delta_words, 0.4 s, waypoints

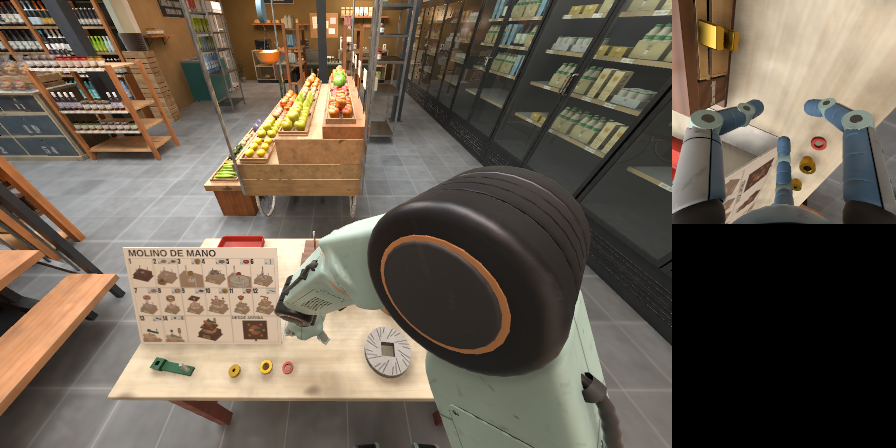R -71 638 283, 0 97 22, -19 22 -96, 54, tips 0 -35 146, 30 17 146, -30 17 147. Base. Head 0 41. Camera 717, 0 66 75, 100 0 0

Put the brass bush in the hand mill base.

R left 95 down 4 near 64 tipnear 11 cw 24 tipleft 4t500500500i500500500m500500500 B500500500
